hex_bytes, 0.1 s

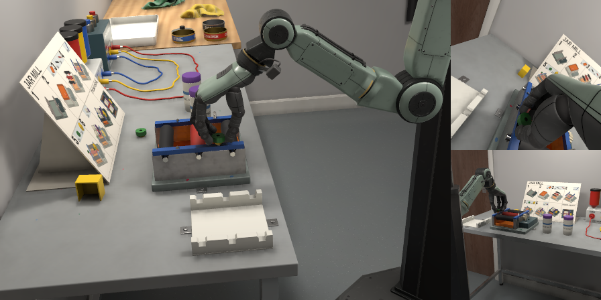R -42 527 1120, -4 100 1, -100 -4 1, 24, tips 19 35 149, 28 79 151, 5 78 151, -16 71 146. Base. Camera 646, -2 45 89, 100 5 0

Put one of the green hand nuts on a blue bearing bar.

800800800800800800BB88067D8800801828805800829800800830800800800800
